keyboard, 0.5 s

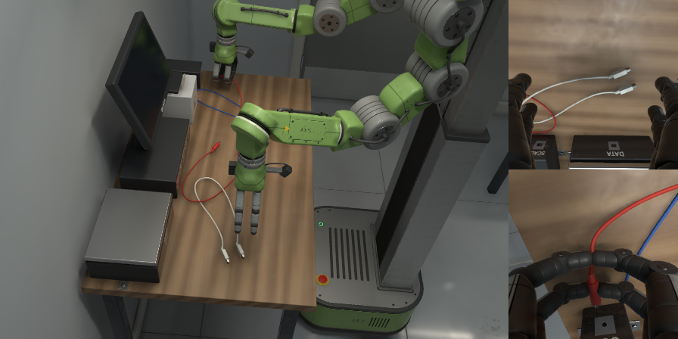R -36 1061 1400, 0 100 0, -24 0 -97, 0, tips 18 -6 131, 18 5 130, -18 11 129, -18 -11 129. L 40 958 787, 0 100 0, -6 0 -100, 126, tips 18 74 147, 18 -74 147, -18 -74 147, -18 74 147. Base. Camera 1086, 4 73 68, 100 -6 0

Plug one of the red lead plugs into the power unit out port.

R> a16 w1 q2 l1
